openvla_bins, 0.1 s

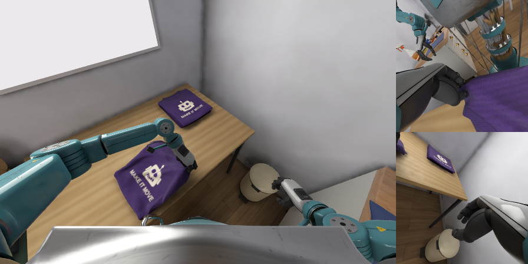R 306 236 507, 0 50 87, 0 -87 50, 26, tips 15 26 124, 21 68 125, 4 67 125. L -50 157 598, 0 61 79, -82 -45 35, 0, tips 16 -43 122, 23 -58 124, 5 -57 123. Base. Head 0 52. Camera 687, 0 -62 -79

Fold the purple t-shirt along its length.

128 128 128 128 128 128 69 128 128 128 128 128 128 128 128 128 125 126 121 129 125 124 0 128 128 128 128 128 128 128 128 128 128 128 128 128 128
